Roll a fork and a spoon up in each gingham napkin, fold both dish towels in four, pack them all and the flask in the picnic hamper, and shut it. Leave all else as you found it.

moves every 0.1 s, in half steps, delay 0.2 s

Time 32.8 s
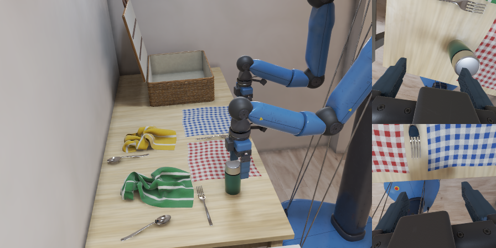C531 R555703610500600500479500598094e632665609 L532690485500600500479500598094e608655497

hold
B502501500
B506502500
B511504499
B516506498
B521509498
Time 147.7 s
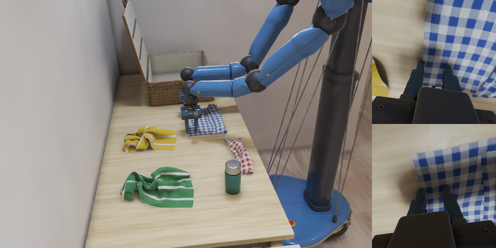C531 R490731655499600500600501509031e569667664 L492731613500600500600500509032e563654584

L500508500501500499497
R500506500500500500497
L501506499500500500497
R500508500499500499497
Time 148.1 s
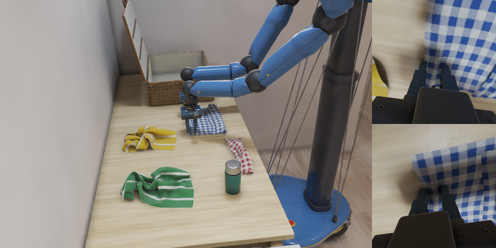C531 R490731655499600500600501509027e569667664 L491731613500600500600500509027e563654584

L501508499499500499497
R501506501500500500497
L500508500500500500497
R500508500500500500497
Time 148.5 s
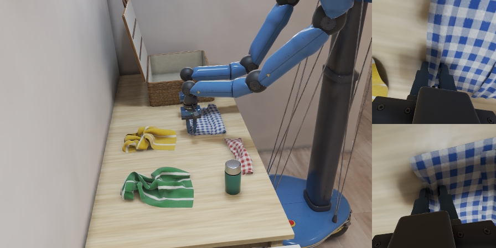C531 R490731655500600500600500509022e569667664 L492731613500600500600500509021e563654584

L503508500500500500497
R500506500501500499497
L501508499500500497497
R500508500500500500497
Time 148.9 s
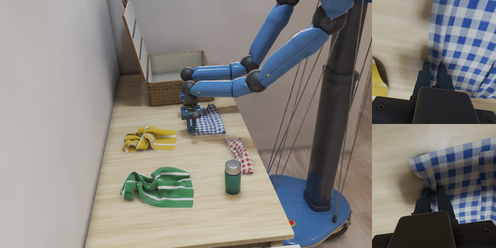C531 R490731655499600500600501509016e569667664 L492731613499600500600501509016e564654584

L500508500500500500497
R501506501499500499497
L501510499500500500497
hold
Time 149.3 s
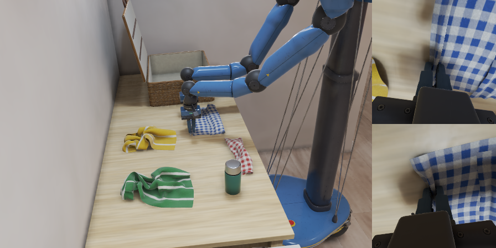C531 R490731655499600500600501509008e569667664 L491731613499600500600501509010e563654584

R500508500 L503508500
hold
hold
L501508499
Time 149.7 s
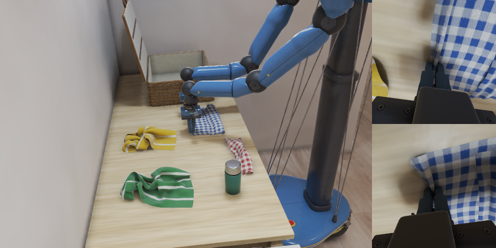C531 R490731655500600500600500509008e569667664 L491731613499600500600501509008e564654584

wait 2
R501494501500500500497 L504494499500500500497
R504478502500502503500 L508480500500500500504
R508462500500502506500 L513462502499500501500
R515452502500500506500 L520450501498498504500
R524448502500500506500 L528448501498498507500
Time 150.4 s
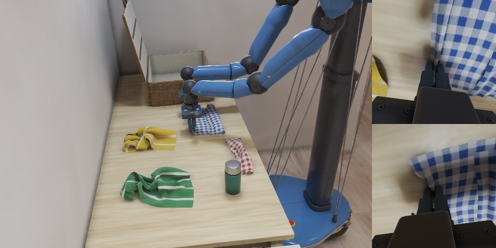C531 R490729655499600500600501508008e570668664 L492729613499600500600501509008e566656583

R531452501500500508500 L534452501498500507500
R538460503500500508500 L538460503498500507500
R542466505501500507500 L541466503500500508500
R547474503500500506500 L547474503498500507500
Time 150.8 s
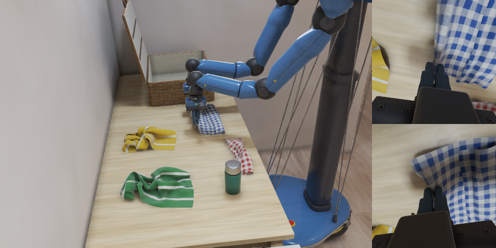C531 R495719655493600499599507508007e577671664 L498719614494600499599506509007e574663581

R551482505498500504500 L551482505498500504500
R554490505498500504500 L554488505500500503500
R555494504500500503500 L556494505500500503500
R556504505 L556504505
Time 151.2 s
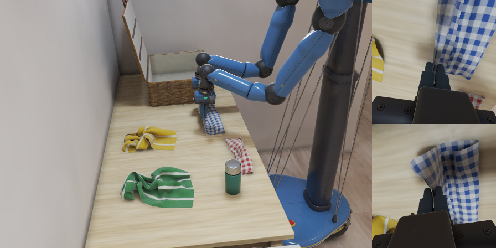C531 R505712656488599499599512508007e589675666 L508712614489599499599511509007e584668579

R555514507502500496500 L554514505500500497500
R552522504500500494500 L551522505500500494500
R549530503500500494500 L551530505500500492500
R548536505502500490500 L548536505500500492500
